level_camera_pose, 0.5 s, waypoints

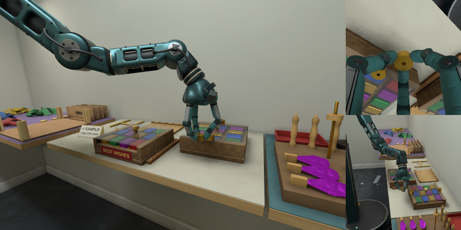R 74 160 460, 0 100 0, -94 0 35, 24, tips 0 -20 152, 18 10 152, -17 10 152. Base. Camera 261, -1 21 98, 100 4 0
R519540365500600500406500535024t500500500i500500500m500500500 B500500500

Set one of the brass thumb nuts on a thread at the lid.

R496538381500600500402500520009t500510495i487493493m513493494
